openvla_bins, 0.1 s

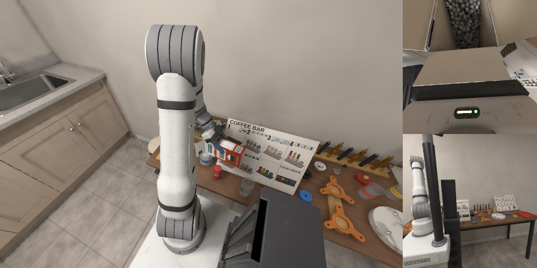R 113 62 691, 59 77 25, 55 -60 58, 51. Base. Head -66 47. Camera 757, 0 -68 -73

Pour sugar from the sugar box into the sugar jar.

130 128 126 132 124 132 109 128 128 128 128 128
